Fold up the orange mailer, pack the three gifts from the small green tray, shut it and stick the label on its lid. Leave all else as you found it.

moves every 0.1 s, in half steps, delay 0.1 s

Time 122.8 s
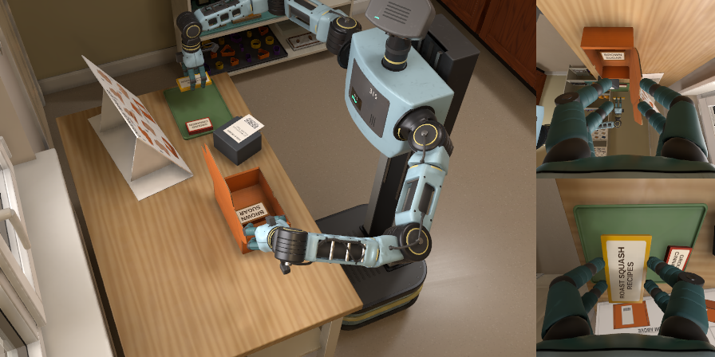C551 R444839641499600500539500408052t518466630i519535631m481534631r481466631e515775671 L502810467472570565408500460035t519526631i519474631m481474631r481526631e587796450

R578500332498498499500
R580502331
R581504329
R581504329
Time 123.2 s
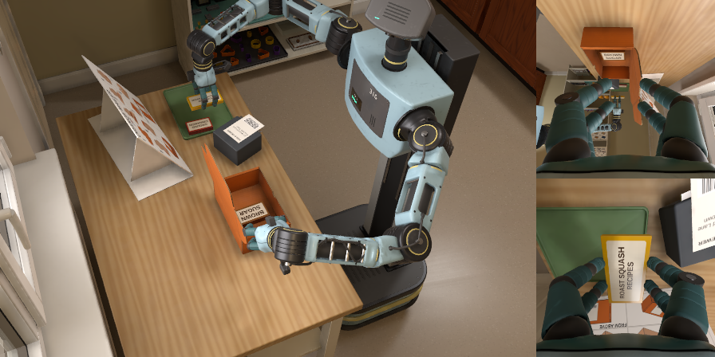C551 R456838615499600501539501408052t518466630i519535631m481534631r481466631e511774667 L502810467472570565408500460035t519526631i519474631m481474631r481526631e587796450

R581504329e440492415
R579504328e439488402
R579506328e442488389
R576506328e445496374
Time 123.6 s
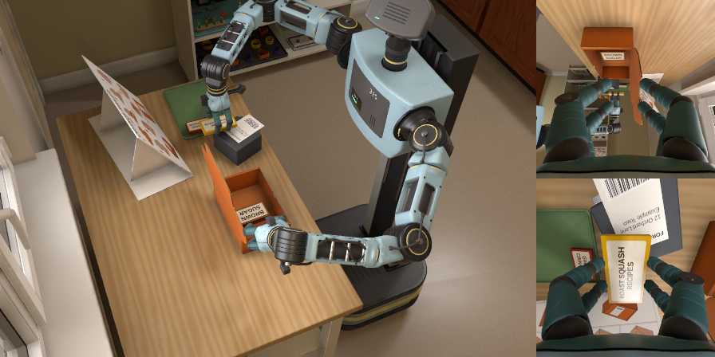C551 R468838588499600501539501408052t518466630i519535631m481534631r481466631e503772655 L502810467472570565408500460035t519526631i519474631m481474631r481526631e587796450

R575508327e453498360
R572510328498498499500e462504350
R572512328e475510342
R570512326e491512338
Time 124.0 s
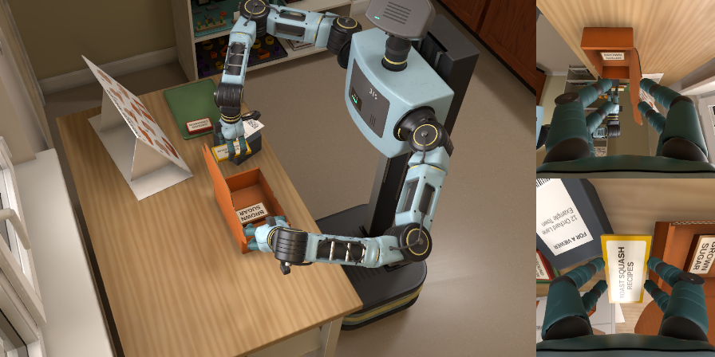C551 R479840560499600501539501408052t518466630i519535631m481534631r481466631e495771634 L502810467472570565408500460035t519526631i519474631m481474631r481526631e588796450

R570512326e507512333
R564510342
R557508369
R541504409
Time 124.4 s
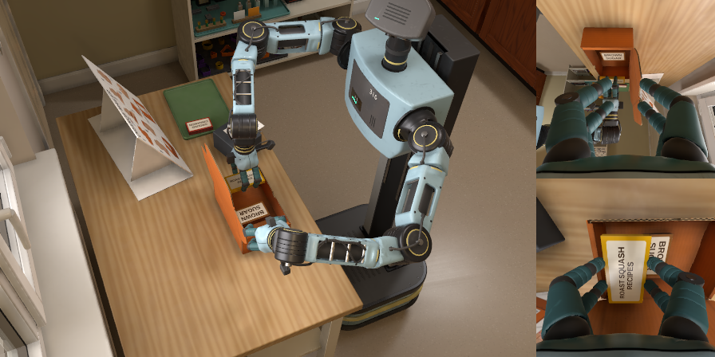C551 R490841533500600501540501408052t518466630i519535631m481534631r481466631e494773608 L502810467472570565408500460035t519526631i519474631m481474631r481526631e588797450

R525502449
hold
R505500496
hold
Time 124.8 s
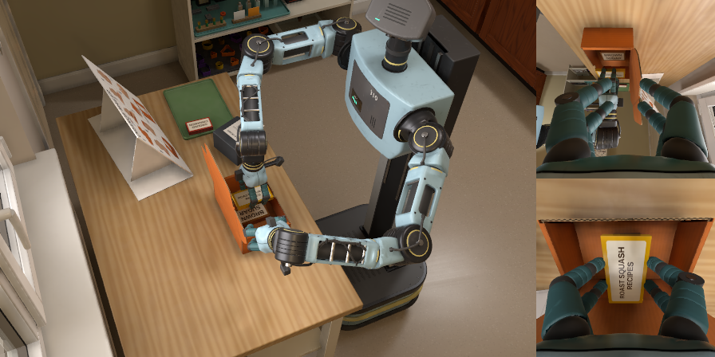C551 R495842521500600501540501408052t518466630i519535631m481534631r481466631e497775596 L502810467472570565408500460035t519526631i519474631m481474631r481526631e587797450

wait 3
R500500503
hold
hold
R499516502498498499500
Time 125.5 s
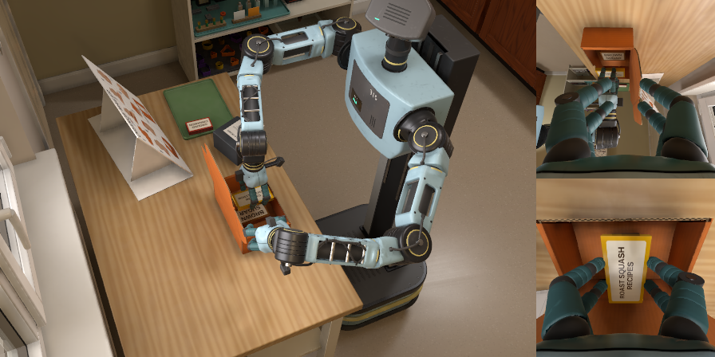C551 R495842521500600500540500408052t518466630i519535631m481534631r481466631e497775597 L502810467472570565408500460035t519526631i519474631m481474631r481526631e587797450

R496534502
R494560501500498500500
R493574500500498500500
R493574500e508534489
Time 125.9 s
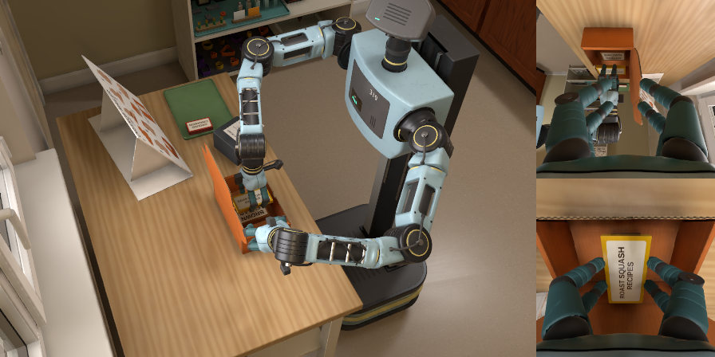C551 R494847521500600500541500409052t518466630i519535631m481534631r481466631e498777596 L502810467472570565408500460035t519526631i519474631m481474631r481526631e587797450

R494562501499498502500
R498544503499498502500
R500528503
hold
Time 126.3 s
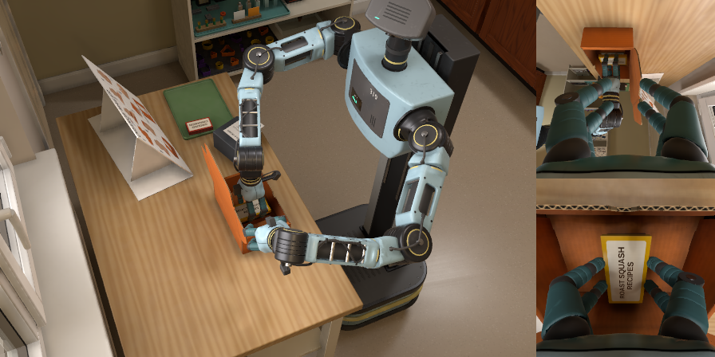C551 R493858520500600500542500409052t518466630i519535631m481534631r481466631e499782594 L502810467472570565408500460035t519526631i519474631m481474631r481526631e588796450

hold
hold
hold
Rt500504500i500493499m500493499r500507499
R500494503t500499500i500499500m500499500r500499500
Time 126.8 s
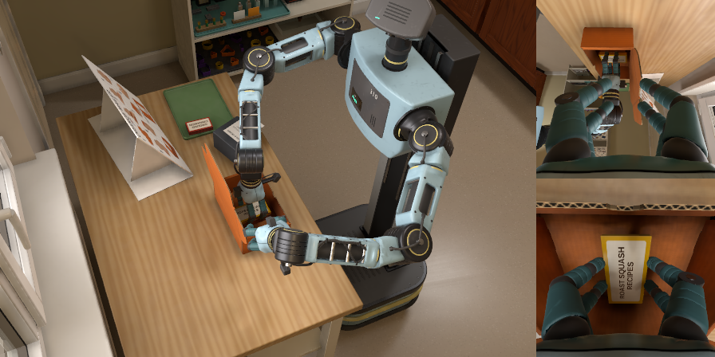C551 R493860520500600500542500409052t518466630i519535631m481534631r481466631e499783594 L502810467472570565408500460035t519526631i519474631m481474631r481526631e588796450

R502480504t500498500i500502500m500502500r500498500
R504460505t500496500i500504500m500504500r500496500
R501430516t500491500i500509500m500509500r500492500
R495408531r500492500
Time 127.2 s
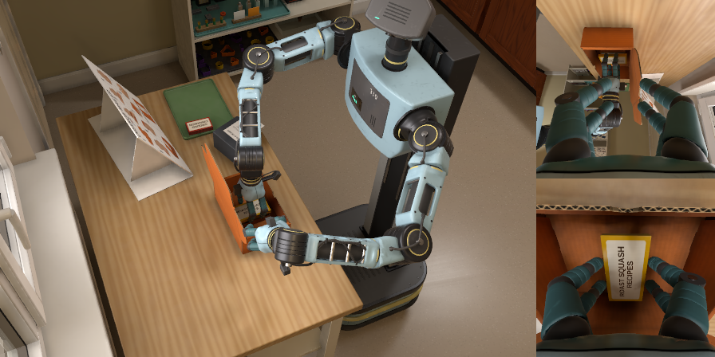C551 R493856520500600500542500409059t518463631i519538631m481537631r481462631e498782595 L502810467472570565408500460035t519526631i519474631m481474631r481526631e588796450

R481412568500502500500i500505500r500495500e478450568 Le497500500
R465432603m500502500e475458600
R452454635501504498500e478468630
R444470654501504498500e487476641
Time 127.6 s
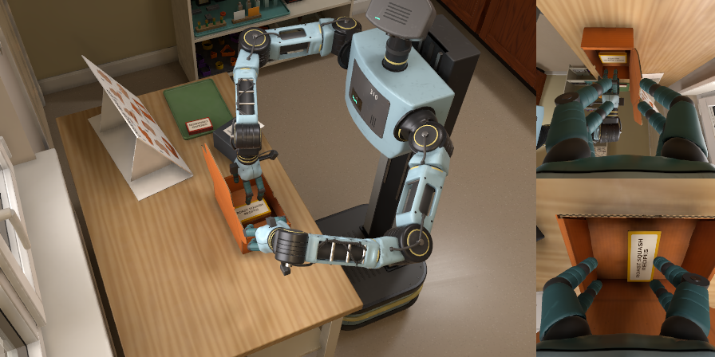C551 R490843531499600499541500409072t518456631i519544631m481544631r481456631e495775604 L502810467472570565408500460035t519526631i519474631m481474631r481526631e588796449

R441478662501506498500
R438480665
R438480665503504500500
R437480664503504500500
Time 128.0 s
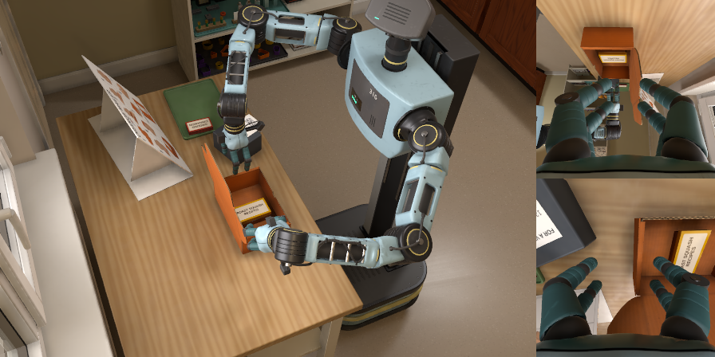C551 R480839556500600499539499408072t518456631i519544631m481544631r481456631e494772628 L502810467472570565408500460035t519526631i519474631m481474631r481526631e588796449

R429476661503506500500e539496617
R421472655503506500500e541496598
R412468651503506500500e539494580
R408470646503506500500e537498566
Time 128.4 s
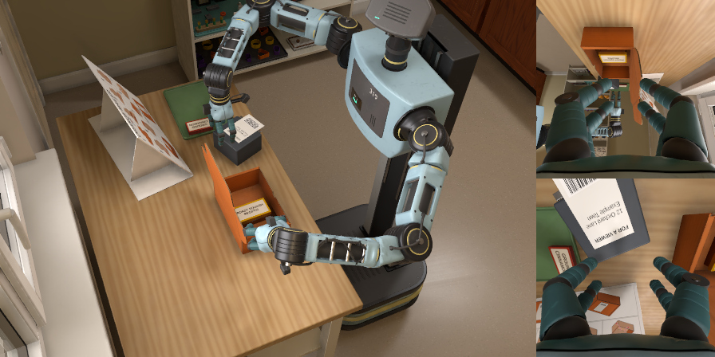C551 R468835581500600499537499407072t518456631i519544631m481544631r481456631e499771649 L502810467472570565408500460035t519526631i519474631m481474631r481526631e588796449

R412484636502506501500e528502547
R420510625502506501500e523508536
R437554605
R453592582
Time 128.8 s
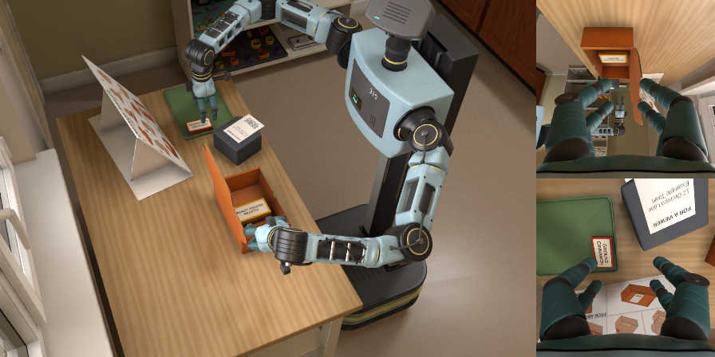C551 R454834602500600499534499406072t518456631i519544631m481544631r481456631e505771659 L502810467472570565408500460035t519526631i519474631m481474631r481526631e588796449

R470608559
R481598540502502501500
R491566526
R498534513
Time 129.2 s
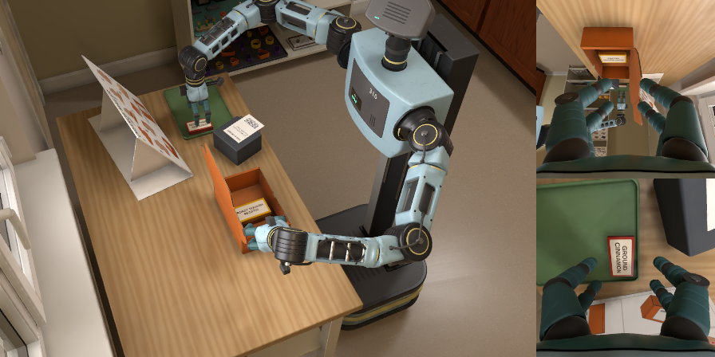C551 R448849611500600500533500406072t518456631i519544631m481544631r481456631e506776660 L502810467472570565408500460035t519526631i519474631m481474631r481526631e588796449

hold
hold
R502500501500500500500
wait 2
R502508501498500499500t500506501i500495500m500495500r500505500
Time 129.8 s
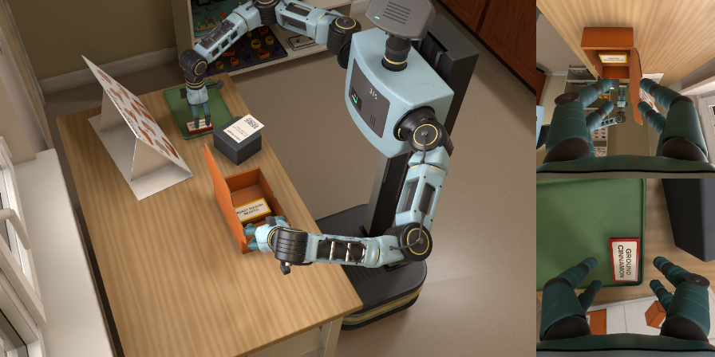C551 R448852613500600500532500405072t518456631i519544631m481544631r481456631e505778660 L502810467472570565408500460035t519526631i519474631m481474631r481526631e588796449

R500518503496500499500
R500532503494498498500t500506500i500495500m500495500r500505500
R499540504492498497500t500505500i500495500m500495500r500505500
R502542504t500505500i500495500m500495500r500505500
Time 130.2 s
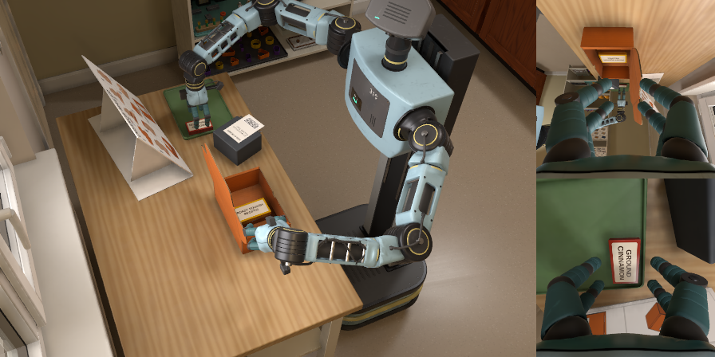C551 R447855613501600498533498405063t518461631i519540631m481540631r481461631e505779660 L502810467472570565408500460035t519526631i519474631m481474631r481526631e588796449

R502540504496500499500t500505500i500495500m500495500r500505500
R502532501t500505500i500495500m500495500r500505500
R502522501t500505500i500495500m500495500r500505500
R503512500t500505500i500495500m500495500r500505500
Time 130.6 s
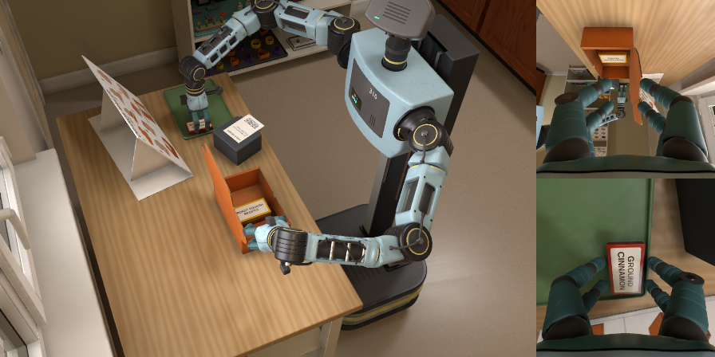C551 R447861613502600495533495406051t518467631i519535631m481534631r481466631e505781659 L502810467472570565408500460035t519526631i519474631m481474631r481526631e588796449

Rt500505500i500495500m500499500r500505500
Rt500500499i500501500r500505500
Rt500503499i500495499m500494499r500505499
Rt500507498i500489498m500488498r500509498
Rt500511498i500483497m500483497r500514497
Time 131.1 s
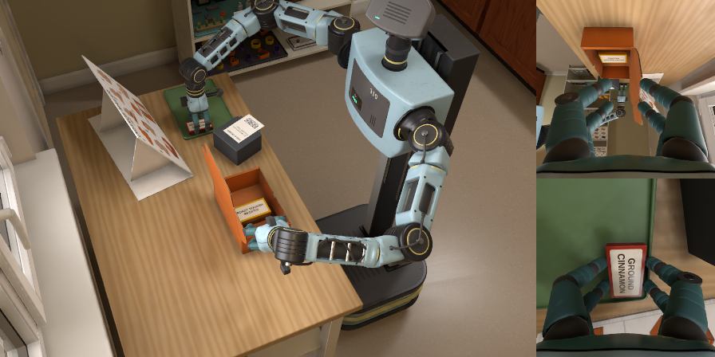C551 R447863613502600495533495406047t518470631i519532631m481532631r481470631e505782659 L502810467472570565408500460035t519526631i519474631m481474631r481526631e588796449

R502492501t500510498i500485497
R502478501m500485497e498486499
R503454500m500486497
R503428495
R510406483
